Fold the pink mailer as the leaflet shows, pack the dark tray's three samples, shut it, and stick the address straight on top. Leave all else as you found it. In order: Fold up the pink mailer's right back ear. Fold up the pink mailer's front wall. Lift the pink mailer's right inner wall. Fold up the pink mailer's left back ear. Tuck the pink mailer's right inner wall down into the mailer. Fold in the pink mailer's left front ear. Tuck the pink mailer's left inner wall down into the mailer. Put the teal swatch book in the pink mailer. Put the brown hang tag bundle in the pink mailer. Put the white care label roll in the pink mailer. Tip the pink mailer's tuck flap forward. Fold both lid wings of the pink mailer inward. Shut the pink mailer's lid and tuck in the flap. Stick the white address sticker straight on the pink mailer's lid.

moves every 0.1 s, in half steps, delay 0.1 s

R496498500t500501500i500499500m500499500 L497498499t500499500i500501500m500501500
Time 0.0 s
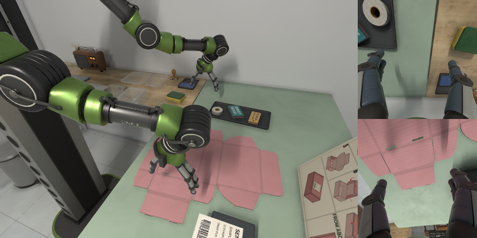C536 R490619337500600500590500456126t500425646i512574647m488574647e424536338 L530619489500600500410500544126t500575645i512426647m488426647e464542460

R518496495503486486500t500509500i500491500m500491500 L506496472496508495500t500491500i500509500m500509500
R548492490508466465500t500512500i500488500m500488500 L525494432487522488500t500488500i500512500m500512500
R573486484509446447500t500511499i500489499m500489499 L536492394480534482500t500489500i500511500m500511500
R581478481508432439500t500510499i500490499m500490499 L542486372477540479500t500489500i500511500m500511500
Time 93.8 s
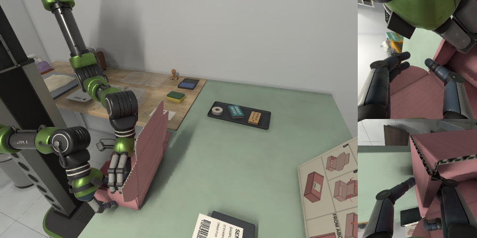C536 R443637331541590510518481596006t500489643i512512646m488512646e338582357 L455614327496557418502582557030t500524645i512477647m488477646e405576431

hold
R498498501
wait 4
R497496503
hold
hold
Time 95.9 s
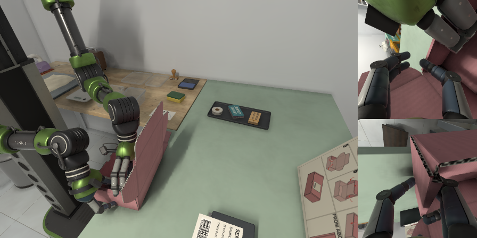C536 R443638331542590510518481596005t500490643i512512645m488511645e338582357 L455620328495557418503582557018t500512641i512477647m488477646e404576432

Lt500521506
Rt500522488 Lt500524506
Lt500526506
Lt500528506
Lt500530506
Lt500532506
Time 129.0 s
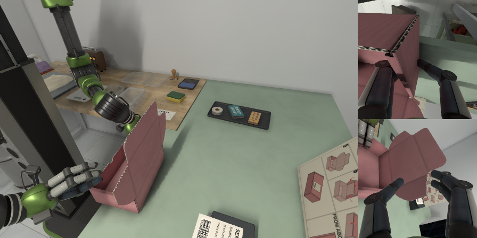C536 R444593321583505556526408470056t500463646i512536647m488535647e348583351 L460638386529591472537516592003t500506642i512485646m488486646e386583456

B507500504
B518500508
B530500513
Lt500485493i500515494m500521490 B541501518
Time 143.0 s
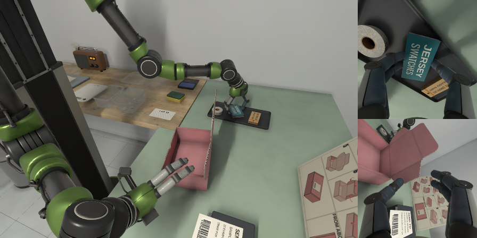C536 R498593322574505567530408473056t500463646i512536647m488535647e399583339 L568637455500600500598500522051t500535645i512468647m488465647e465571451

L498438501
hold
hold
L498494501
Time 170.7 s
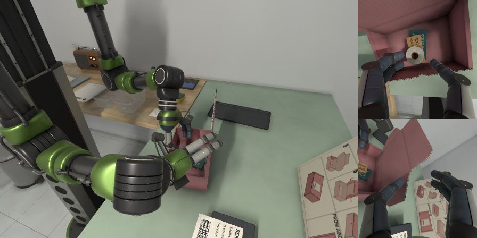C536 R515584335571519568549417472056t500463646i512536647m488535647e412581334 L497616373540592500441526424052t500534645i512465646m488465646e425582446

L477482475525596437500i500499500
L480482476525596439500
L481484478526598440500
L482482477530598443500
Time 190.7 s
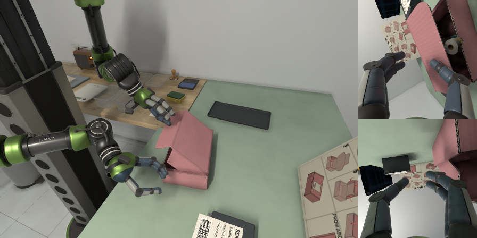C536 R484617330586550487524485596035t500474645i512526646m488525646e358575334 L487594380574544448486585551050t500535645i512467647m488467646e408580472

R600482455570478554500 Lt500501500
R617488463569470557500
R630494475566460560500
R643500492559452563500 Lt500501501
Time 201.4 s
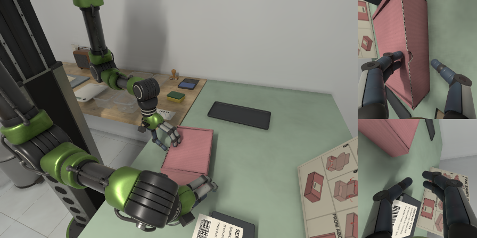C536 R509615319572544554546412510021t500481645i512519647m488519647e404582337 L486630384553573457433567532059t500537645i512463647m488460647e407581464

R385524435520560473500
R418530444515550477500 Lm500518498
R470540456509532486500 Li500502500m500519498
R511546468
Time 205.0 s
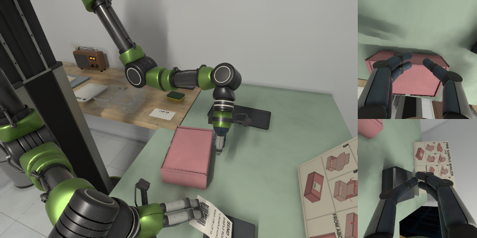C536 R506603302589533532539409485000t500493644i512505646m488507646e400582339 L530615364500600500477500403021t500520645i512482647m488482647e460570426

R498496501500498500500
hold
hold
hold
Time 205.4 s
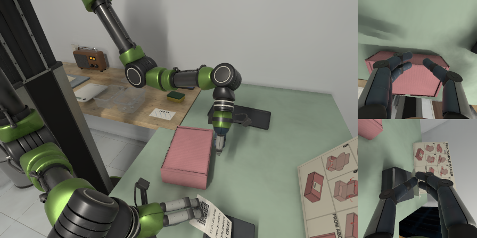C536 R506602302588533533540409485000t500493644i512505646m488508646e400582338 L530615364500600500477500403021t500520645i512482647m488482647e460570426

hold
L499498503
L500498504
hold
hold
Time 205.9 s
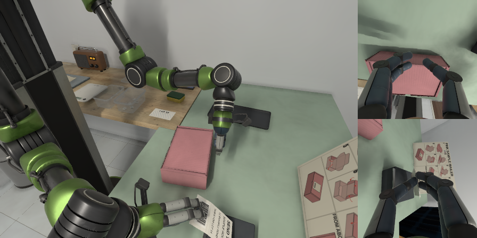C536 R506602302588533533540409485000t500493644i512505646m488508646e400582338 L530615365500600500477500403021t500520645i512482647m488482647e460570426

hold
R478494543500498500500
R457490583500494500500
R448490619500490500500
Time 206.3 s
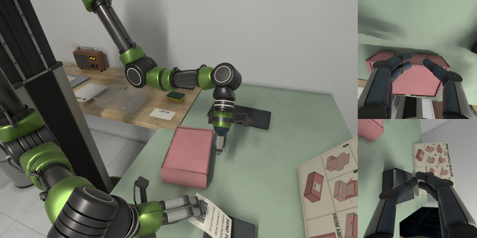C536 R504602307588533534540409486000t500493644i512505646m488508646e397583342 L530615364500600500477500403021t500520645i512482647m488482647e460570426

R451490633500488500500
R458494641500488500500t500507497m500494498
R463496641500488500500t500508496i500491496m500493497
R467500642502488499500t500510496m500492497
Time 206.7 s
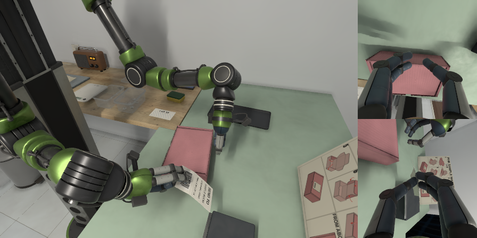C536 R496601329586534539541410488000t500493644i512505646m488507646e383582350 L530615365500600500477500403021t500520645i512482647m488482647e460570426

R475500641501488497500
R494502640i500490496
R514504641
R533506640
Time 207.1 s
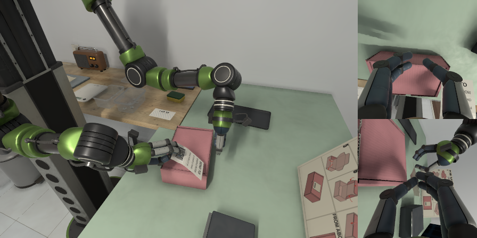C536 R495601352584533543541409490000t500493644i512505646m488507646e372580349 L530615365500600500477500403021t500520645i512482647m488482647e461570426

R539506633
R531504597
R517504556
R504512522
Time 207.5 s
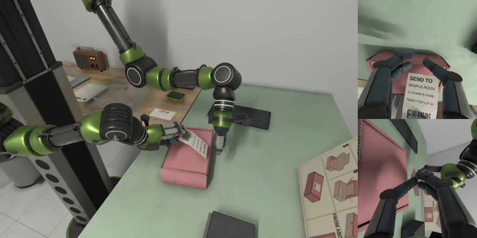C536 R500602369584533543541409490000t500493644i512505646m488507646e374580343 L530615365500600500477500403021t500520645i512482647m488482647e461570426

R497522508t500506498i500493497m500495498
R493530503501498502500
R491534504
R486536503501500504500t500506497
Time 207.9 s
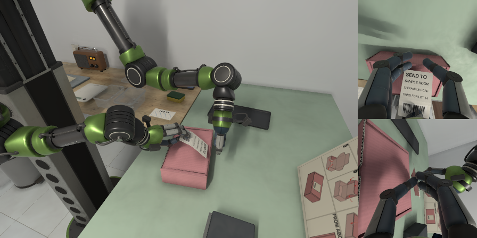C536 R499607370584533544541409490000t500493645i512505646m488507646e374580343 L530615365500600500477500403021t500520645i512482647m488482647e460570426

R482536505500500506500
R481534505502500510500
R481534505503500514500
R481532505505500519500
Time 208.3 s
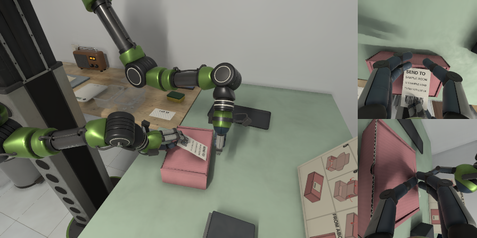C536 R497613371582537544546412489000t500493644i512505646m488507646e372580343 L530615365500600500477500403021t500520645i512482647m488482647e460570426

R484530504504500522500
R489520504503500518500
R494510502
hold
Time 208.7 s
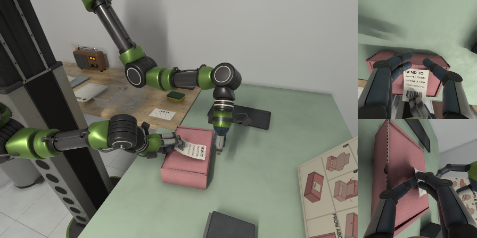C536 R495617371578544545554417487000t500493644i512505646m488507646e374580343 L530615365500600500477500403021t500520645i512482647m488482647e460570426

hold
hold
R495502504509506496500 L463498510
R493504509516512496500 L428496519
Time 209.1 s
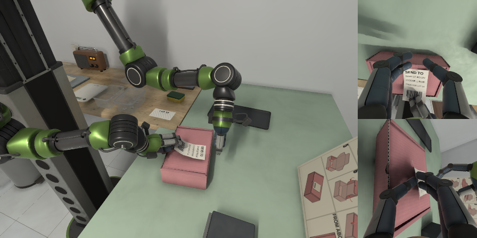C536 R495617371578544545554417486000t500493644i512505646m488507646e374580343 L529615365500600500477500403021t500520645i512482647m488482647e460570427

R492504507516512496500 L401494526
L397494527
R494498502504504499500 L422508520
L457522510
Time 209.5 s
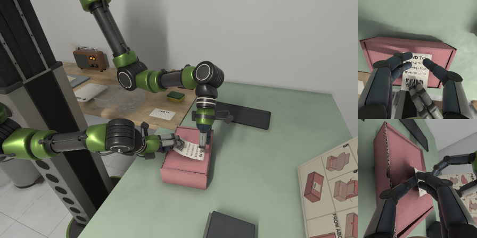C536 R494617372581540543552418478000t500493644i512505646m488507646e371580343 L514615369501600499477500403021t500520645i512482647m488482647e447577433

L484534504
L496536501
L498536501
L498534501
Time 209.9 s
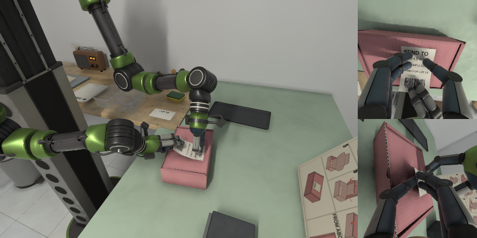C536 R494617372581540543552418477000t500493644i512505646m488507646e371580343 L512620369500600500477500403021t500520645i512482647m488482647e445578434

L496522501
Rt500504498i500494497m500497498 L497516503
R501498502t500502499i500498499m500499499
R503494501t500499500i500501500m500501500 Lt500501501i500499500
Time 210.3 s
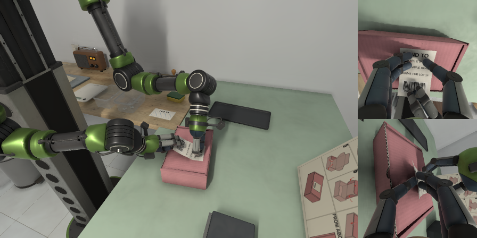C536 R494617372581539543552418477000t500492644i512505646m488508646e371580343 L512621369501600499477500403020t500519645i512482646m488482646e445578434

R504492500t500498500i500502500m500502500
R504490499t500496500i500503500m500503500
R504490499t500495500i500505500m500505500
R504490500t500486500i500514500m500512500 Lt500501501i500499501
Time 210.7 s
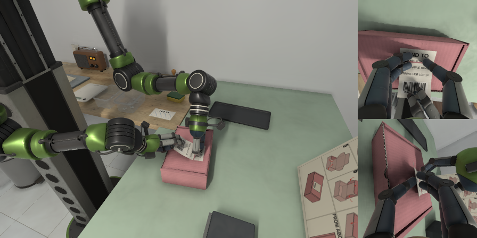C536 R495616372581539543552418477004t500489644i512508646m488511646e372580343 L512621369501600499477500403020t500519645i512482646m488482646e445578434

R504492500t500478500i500519500m500516500 Lm500500501
R504492500t500478500
R504490500t500482500
R503490501t500489500
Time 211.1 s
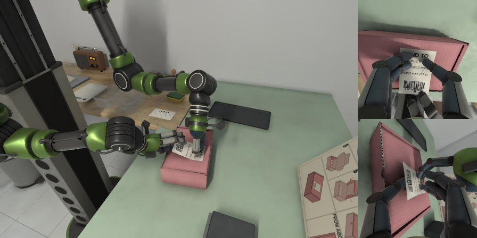C536 R495615371581539543552417478043t500466644i512526646m488526646e373580343 L512621369501600499477500403020t500519645i512482646m488481646e445578434

R503490501 Lt500502502
R503492501t500496500i500499500
R502492499t500505500i500496499m500497500 Li500498502
Rt500512499i500492498m500493499
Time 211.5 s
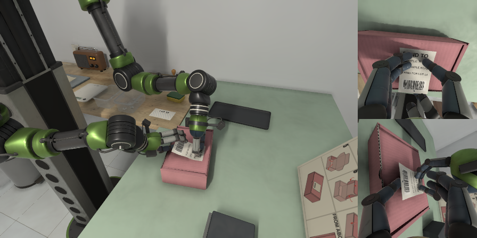C536 R496614371581539543552417478047t500462644i512526646m488526646e374580343 L512621369501600499477499403020t500518646i512482647m488481647e445578434

R500498500t500515498i500491498m500491498 Lt500503501
Li500498501
Rt500499502i500509502m500508502
Rt500495503m500510502 Li500497501
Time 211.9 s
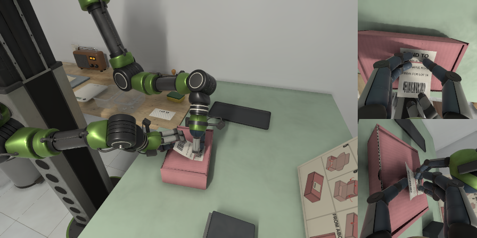C536 R496613371581539543552418478029t500474644i512520645m488520645e374580343 L512621369501600499477499403020t500519646i512483647m488482647e445578434

Rt500494503 Lt500503500
hold
Li500497501
Lt500503501
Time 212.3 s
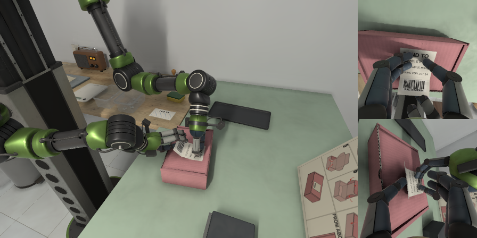C536 R496613371581539543552418478043t500469646i512529647m488528646e374580343 L512621369501600499477500403020t500520645i512483646m488482647e445578434

hold
R499500503 Li500496501
R495500504t500500499 Li500496502
R491500504 Li500495502
R488502502t500501499
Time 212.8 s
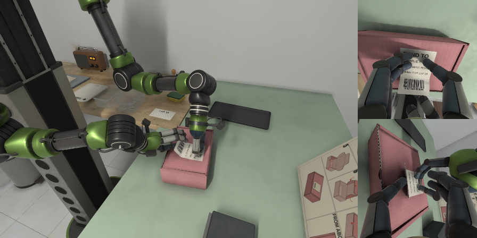C536 R495613371581539543552418478043t500469646i512529647m488529646e373580343 L512621369501600499477500403020t500519645i512482646m488482647e445578434

R488502502
R488502502t500501500
R486502503
R482502505 Lt500503502
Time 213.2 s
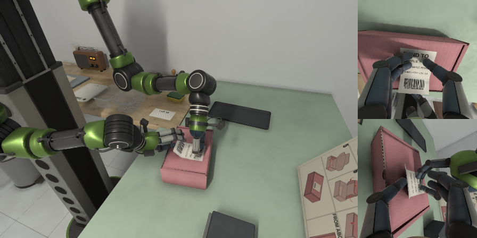C536 R494614372581539543552418478042t500470645i512529647m488529646e371580343 L512621369501600499477500403020t500519645i512482646m488482647e445578434

R479500506 Li500494503
R477500507
R476500505 Li500494502
R476500505
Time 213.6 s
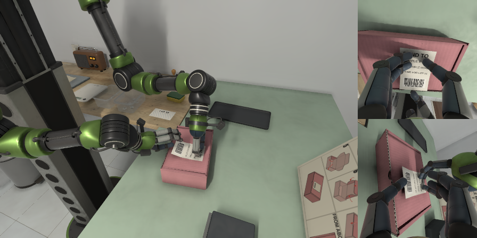C536 R490614373581539543552418478042t500470646i512529647m488529646e367579342 L512621369501600499477499403020t500519646i512482647m488481647e445578434

R481500505 Lt500504501
hold
hold
hold
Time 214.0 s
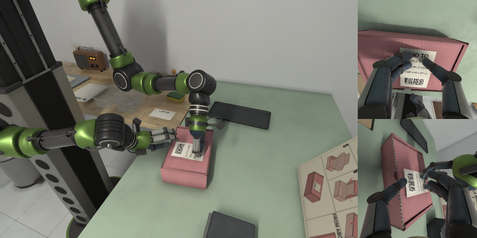C536 R487614373581539543552418477042t500470646i512529647m488529646e365578342 L512621369501600499477499403020t500519646i512482646m488482647e445578434

Lt500505501i500493502
hold
hold
Lm500499500
hold
R502500499
Li500492503
Lt500505502
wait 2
R486486475t500496500i500504500m500505500 Li500492503
R474472450 L497512503
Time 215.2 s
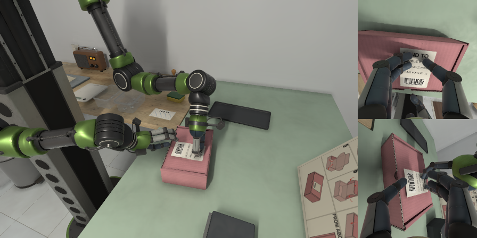C536 R487614373581539543552418478042t500470646i512529647m488529646e365578342 L512621369501600499477499403020t500519645i512482646m488481646e445578434

R483464423 L497494503i500491503
R503462409 L494476502
R529464397 L484474493
R545462388 L472482483t500498499i500500499m500501500
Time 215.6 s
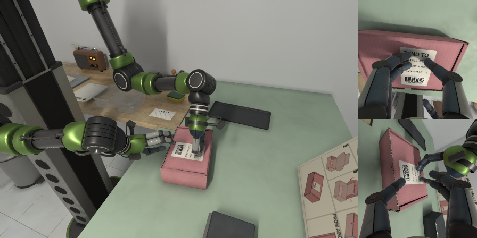C536 R486608361581539543552418477050t500466646i512532647m488533646e366578350 L512620369501600500477500403028t500523647i512475649m488481647e445578434

R553464383 L473502485t500496499i500506498
R555464382 L481516490i500507498
R557464381 L492524497t500498499
R555466387 L496526500
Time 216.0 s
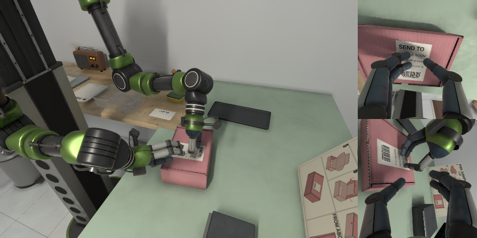C536 R494603342581539543552418477050t500466646i512533647m488533646e383582349 L509620367500600500477500403022t500520646i512480647m488482646e443578434

R539474418 L498520501
L496510501
R507494484 L496496501
L493482505m500499500
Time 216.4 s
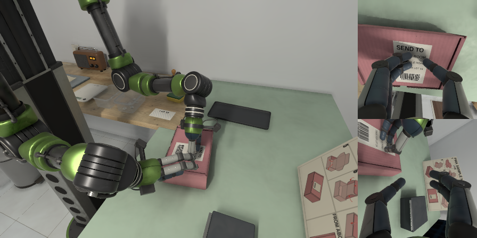C536 R501599329581539544552418477050t500466646i512533647m488533646e393583344 L509622366501600500477500403021t500520645i512481646m488482646e443578434

L472470522
L450464537
L450486537
L466512524
